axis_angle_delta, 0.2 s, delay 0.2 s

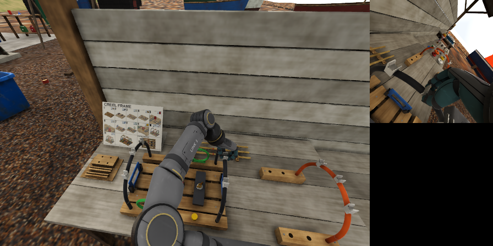R 416 58 317, 0 0 -100, 0 -100 0, 13, tips 13 26 104, 20 51 105, 6 51 105. Base. Camera 23 171 815, 75 10 -65, 13 -99 0

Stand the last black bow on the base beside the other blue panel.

position: 0.2 -0.2 -0.3; rotation: -0.14 -0.05 -0.99 0.5; gripper: 0.0; thumb: 0.2 2.2 -0.8; index: -0.2 -1.1 -0.4; middle: -0.1 -1.0 -0.4
base: 0.0 0.0 0.0
